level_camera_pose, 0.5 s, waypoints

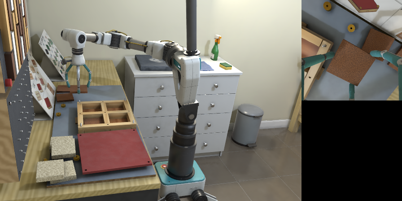R -367 678 1541, -1 100 0, -23 -1 97, 105, tips 0 -56 200, 53 30 199, -51 30 199. Base. Camera 784, 3 43 90, 100 -7 0
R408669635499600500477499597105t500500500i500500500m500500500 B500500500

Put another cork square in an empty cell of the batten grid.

R430670606500600500476500597090t500504500i487497500m514496500
